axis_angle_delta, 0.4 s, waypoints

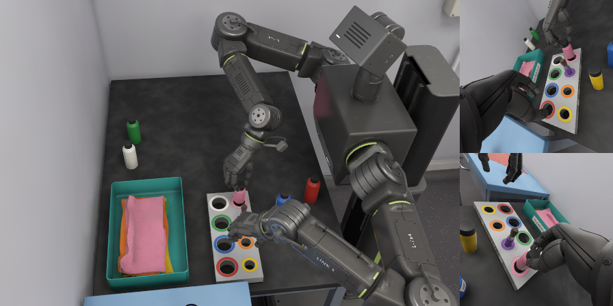R 360 55 111, -5 15 -99, 88 48 3, 17, tips 12 23 105, 18 52 105, 4 52 106, -11 46 102, -23 48 91. L 366 251 151, 0 0 -100, -70 72 0, 32, tips 12 -17 104, 18 -61 105, 3 -62 105, -11 -62 102, -23 -64 92. Base. Camera 510 853 1107, -10 -68 -73, -99 12 3

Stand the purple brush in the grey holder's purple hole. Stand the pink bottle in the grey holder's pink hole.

right position: 0.0 -0.1 -0.3; rotation: -0.01 1.00 0.00 0.8; gripper: 0.1; thumb: 0.0 1.0 -0.3; index: 0.0 -0.6 -0.2; middle: 0.0 -0.4 -0.2; ring: 0.0 0.1 0.0; little: 0.0 0.0 0.0
left position: 0.1 0.0 0.1; gripper: 3.3; thumb: 0.0 0.0 0.0; middle: 0.0 0.0 0.0; ring: 0.0 0.1 0.0; little: -0.1 0.0 0.0
base: 0.0 0.0 0.0
